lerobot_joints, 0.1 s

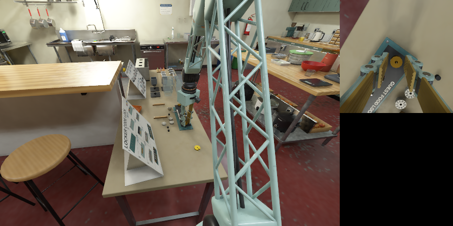R joints 28 35 113 0 32 147, 645 -320 59, 0 0 -100, -10 100 0, 37. Torso joints 34. Base. Head -31 36. Camera 55 165 680, 69 -41 -59, -51 -86 0
{"j1.pos": 27.5, "j2.pos": 34.6, "j3.pos": 113.2, "j4.pos": 0.1, "j5.pos": 32.5, "j6.pos": 146.9, "grip.pos": 21, "t1.pos": 34.3, "forward.pos": 0.0, "left.pos": 0.0, "turn_left.pos": 0.0, "pan.pos": -30.8, "tilt.pos": 36.0}

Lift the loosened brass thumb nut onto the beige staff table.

{"j1.pos": 27.5, "j2.pos": 34.6, "j3.pos": 113.2, "j4.pos": 0.1, "j5.pos": 32.5, "j6.pos": 147.0, "grip.pos": 0, "t1.pos": 34.3, "forward.pos": -0.1, "left.pos": -0.1, "turn_left.pos": 0.0, "pan.pos": -30.8, "tilt.pos": 36.0}
